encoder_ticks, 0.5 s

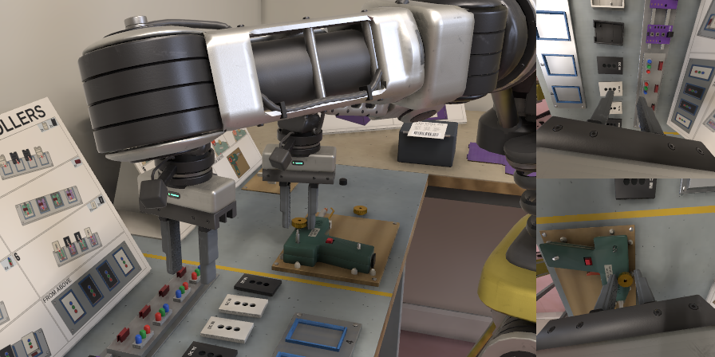R joints 51 13 -74 102 -126 102 143, 351 5 53, 0 0 -100, 89 45 0, 30. L joints 92 73 -110 127 79 -75 150, 329 286 101, 0 0 -100, 100 10 0, 41. Torso joints 419. Base. Camera -163 810 495, 54 -76 -36, -82 -58 -1
2630,2198,1212,3209,612,3211,3672,30,3091,2880,794,3489,2948,1196,3759,41,419,0,0,2048

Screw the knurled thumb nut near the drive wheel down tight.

2730,2217,1104,3208,700,3124,3026,30,3091,2880,794,3489,2949,1196,3759,41,419,0,0,2048
